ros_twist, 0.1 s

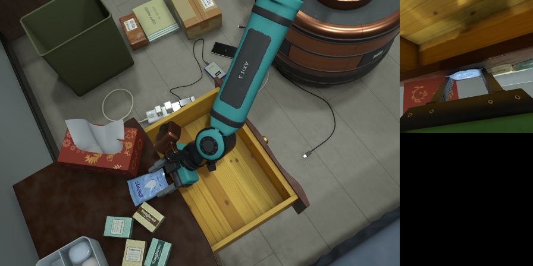R 1006 -437 596, 48 -67 -57, 81 59 0, 64. Camera 1178 -176 1537, -33 -18 -93, -25 96 -10

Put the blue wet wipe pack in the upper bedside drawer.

twist: {linear: {x: 0.000, y: 0.001, z: 0.000}, angular: {x: 0.00, y: 0.00, z: 0.00}}
gripper: {position: 0.086}
